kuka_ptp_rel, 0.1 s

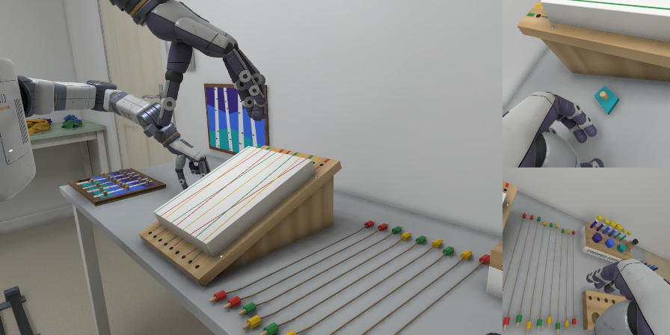R joints -2 115 18 111 102 -62 30, 489 -387 332, 0 0 -100, 100 0 0, 96, tips 15 -12 123, 21 106 124, 4 106 125, -13 107 122, -28 104 102. L joints 80 62 -95 123 51 -54 58, 496 190 55, -4 -8 -100, -96 28 2, 26, tips 15 -26 124, 24 -67 125, 7 -68 126, -10 -41 66, -21 -39 60. Torso joints 617. Base. Camera 423 -898 397, 21 94 -27, 97 -24 -5

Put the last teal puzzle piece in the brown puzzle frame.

R: PTP_REL {A1 0.18, A2 -0.01, A3 -0.01, A4 0.15, A5 -0.03, A6 -0.09, A7 0.12}
L: PTP_REL {A1 -0.66, A2 -5.57, A3 1.16, A4 -2.97, A5 -2.15, A6 -6.40, A7 8.33}
L: GRIP(26.0)
